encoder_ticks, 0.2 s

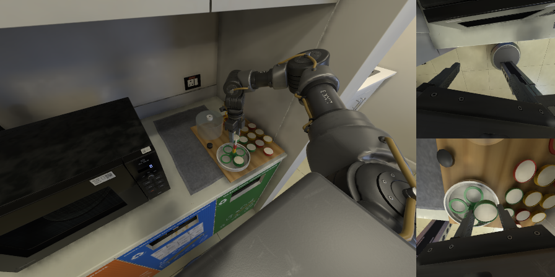R joints 100 48 -121 87 -74 10 -73, 509 -447 1031, -12 -5 -99, 36 -93 0, 51. L joints 154 50 -123 136 -76 40 149, 350 330 1312, 0 0 -100, -34 -94 0, 110. Torso joints 886. Base. Head -32 46. Camera 119 -42 1583, 59 -37 -72, -53 -85 0
3181,2594,673,3036,1207,2160,1213,51,3801,2614,651,3595,1183,2509,3749,110,886,0,0,2048,1685,2571

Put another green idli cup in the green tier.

3134,2569,694,3031,1229,2145,1309,48,3802,2614,652,3597,1184,2510,3751,110,886,0,0,2048,1685,2571
